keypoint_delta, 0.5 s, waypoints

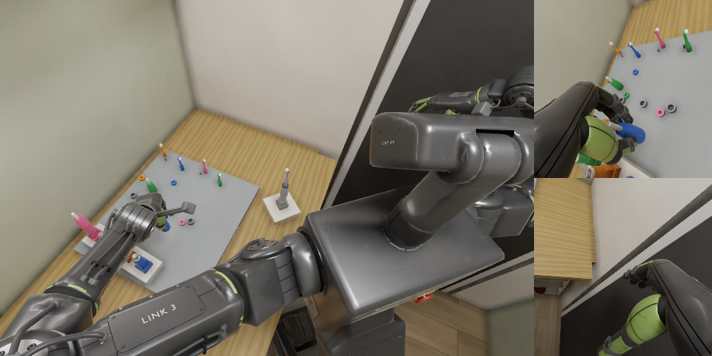R 460 498 536, 0 100 1, -57 0 82, 96, tips 15 -12 123, 21 106 124, 4 106 125, -13 107 122, -28 104 102. L -256 679 337, -2 100 0, 33 0 -94, 15, tips 16 -29 124, 23 -58 124, 6 -58 126, -10 -42 56, -22 -42 51. Base. Camera 848, 4 81 58, 100 -5 0

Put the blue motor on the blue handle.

R500500499500499501500499501 L442475423505499519494499475t500484495i499503499m500513494r500500500l500500500 B500500500
